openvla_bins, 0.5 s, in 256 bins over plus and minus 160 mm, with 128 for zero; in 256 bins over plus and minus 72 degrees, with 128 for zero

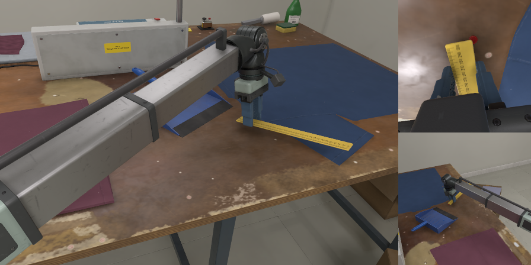R 149 -39 912, 9 88 46, 64 -41 65, 33. Camera 522, 6 -82 -57

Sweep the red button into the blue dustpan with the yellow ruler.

151 136 128 129 127 129 0
